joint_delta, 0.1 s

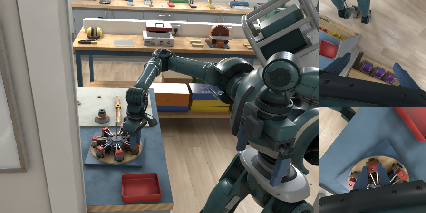R joints 93 55 -101 110 -91 82 -80, 429 -237 63, 0 0 -100, 71 71 0, 25. L joints -7 125 42 115 -45 100 -135, 307 281 351, 0 0 -100, 0 100 0, 110. Torso joints 414. Base. Camera 697 673 743, -33 -82 -47, -94 34 6

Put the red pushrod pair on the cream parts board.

R525507518505526531501475 B500500500
